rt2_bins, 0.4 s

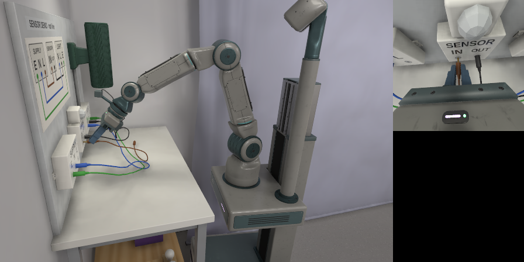R 649 36 149, 67 10 -74, 15 -99 0, 11. Base. Camera 412 929 507, -15 -93 -35, -99 14 3

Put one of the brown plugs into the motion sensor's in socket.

0 140 130 127 129 125 128 255 128 128 128
